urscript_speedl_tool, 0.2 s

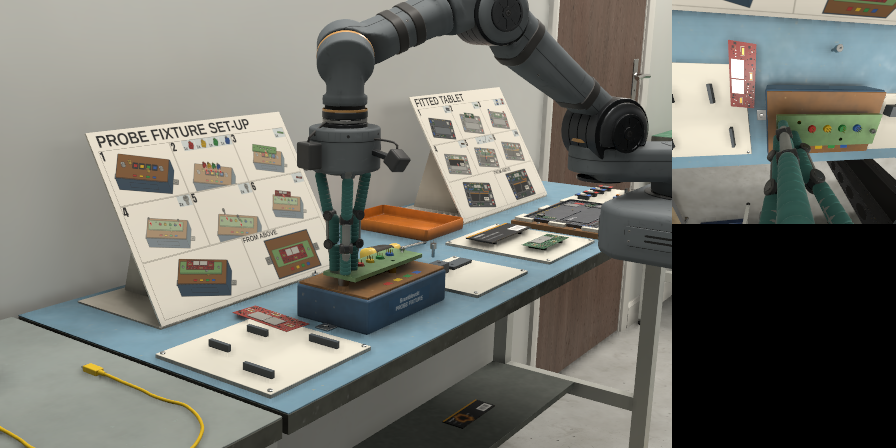R 16 343 1219, 1 100 0, -10 0 99, 14. Base. Camera 429, 0 23 97, 100 -1 0

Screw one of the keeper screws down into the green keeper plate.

speedl(in_tool([0.000, 0.000, 0.000, 0.00, 0.00, 0.00]), a=5)
rq_move(255)
set_base([0.000, 0.000, 0.00])
